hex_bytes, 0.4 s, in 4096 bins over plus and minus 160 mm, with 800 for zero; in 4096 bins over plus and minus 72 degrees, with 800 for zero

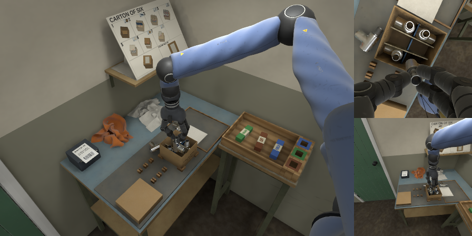R -7 790 759, 8 100 -3, 96 -9 -28, 7, tips 0 -14 176, 15 14 178, -15 16 178. Base. Camera 988, 0 67 75, 100 0 0

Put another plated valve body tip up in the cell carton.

80B7DF9E87FD803800FFF800800800800800800800800800800800800
